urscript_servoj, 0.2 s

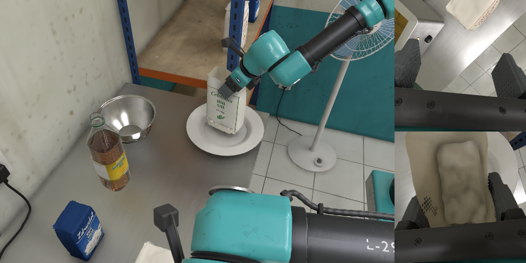R joints -15 23 112 -66 38 -101, 662 -208 201, 51 -16 -85, -31 -95 -1, 66. L joints 7 16 77 -3 61 105, 627 452 339, 44 -22 -87, -84 -46 -30, 94. Camera 539 576 820, 20 -66 -72, -96 -27 -1
servoj([-0.2625, 0.4054, 1.9542, -1.1454, 0.6614, -1.7556]) # right
rq_move(75) # right
servoj([0.1135, 0.2706, 1.3448, -0.0501, 1.0674, 1.8256]) # left
rq_move(0) # left

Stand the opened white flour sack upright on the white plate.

servoj([-0.2565, 0.4105, 1.9644, -1.1669, 0.6514, -1.7345]) # right
rq_move(99) # right
